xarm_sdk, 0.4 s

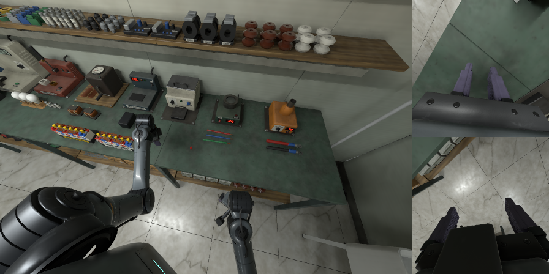R 320 -24 1022, 0 0 -100, 0 -100 0, 94. L 359 526 995, 0 0 -100, 58 82 0, 32. Base. Camera 213 41 1748, 40 31 -86, 60 -80 0
right.set_servo_cartesian([320.4, -24.0, 1021.8, 179.9, 0.0, 0.0])
right.set_gripper_position(850)
left.set_servo_cartesian([358.7, 526.4, 995.2, -180.0, -0.3, 144.7])
left.set_gripper_position(286)
base.move(0.0, 0.0, 0.0)

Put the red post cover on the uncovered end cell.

right.set_servo_cartesian([320.5, -23.9, 1021.9, 180.0, 0.0, 0.0])
left.set_servo_cartesian([419.0, 454.9, 975.2, -179.9, 0.0, 116.1])
base.move(-0.1, 0.0, 0.0)
